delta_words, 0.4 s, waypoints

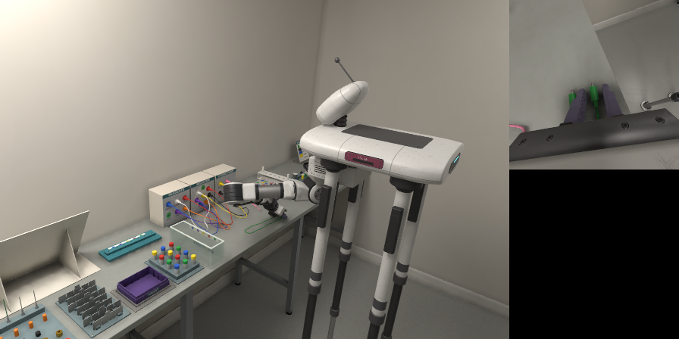R 210 950 1812, 51 70 50, 70 -1 -71, 29. Base. Camera 966, 2 35 94, 100 -6 0

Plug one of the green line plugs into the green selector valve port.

R down 2 near 1 tipaway 0 close 29 B500500500
